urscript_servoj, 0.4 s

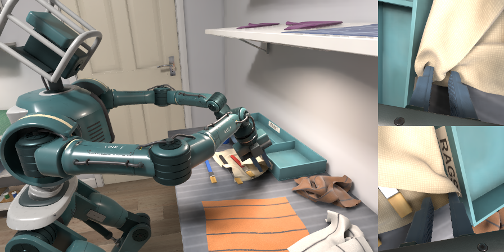R joints 87 20 -89 69 67 -71 -38, 657 -104 38, 46 1 -89, 89 0 46, 22. L joints 81 20 -80 72 58 -77 -36, 644 96 32, 46 1 -89, -89 -1 -46, 22. Torso joints 267. Base. Camera 345 -774 498, 9 92 -39, 99 -13 -7
servoj([1.5234, 0.3548, -1.5527, 1.2002, 1.1669, -1.2396, -0.6607]) # right
rq_move(205) # right
servoj([1.4185, 0.3477, -1.4043, 1.2644, 1.0131, -1.3452, -0.6264]) # left
rq_move(205) # left
set_torso([0.267])
set_base([0.000, 0.000, 0.0000])

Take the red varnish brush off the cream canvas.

servoj([1.5794, 0.3439, -1.5324, 1.1695, 1.2901, -1.3430, -0.7168]) # right
servoj([1.4527, 0.3319, -1.3404, 1.2302, 1.1116, -1.4637, -0.6953]) # left
set_torso([0.270])
set_base([0.000, 0.000, 0.0001])
